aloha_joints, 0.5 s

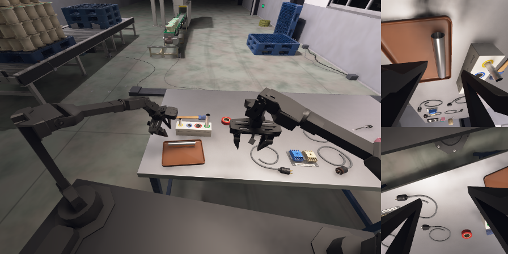R joints 59 12 69 -3 98 55, 288 -116 230, 5 -3 -100, -5 100 -3, 66. L joints 26 6 104 19 51 -78, 431 227 113, 19 -37 -91, 98 -4 22, 49. Camera -125 15 664, 73 13 -67, 18 -98 0
[0.462, 0.107, 1.816, 0.329, 0.895, -1.361, 0.74, 1.026, 0.218, 1.208, -0.057, 1.711, 0.962, 1.00]

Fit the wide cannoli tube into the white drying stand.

[0.367, 0.134, 1.934, 0.633, 0.822, -1.427, 0.74, 1.026, 0.217, 1.208, -0.057, 1.711, 0.962, 1.00]
